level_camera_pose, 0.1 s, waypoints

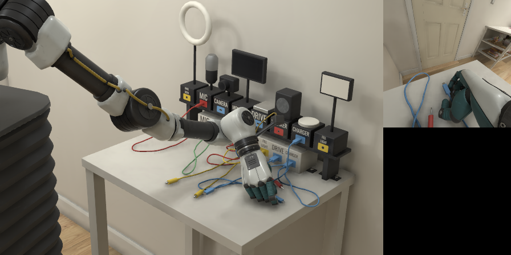R 225 813 1366, 45 89 -2, -6 0 -100, 17, tips 17 25 106, 17 71 107, 6 43 74, -10 40 66, -22 39 59. Base. Camera 809, 0 41 91, 100 -1 0
R556703591545589498494500400017t500500500i500500500m500500500r500500500l500500500 B500500500

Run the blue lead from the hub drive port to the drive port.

R556704592545589497493500400019t500498502i499500500l500500499 B500499500
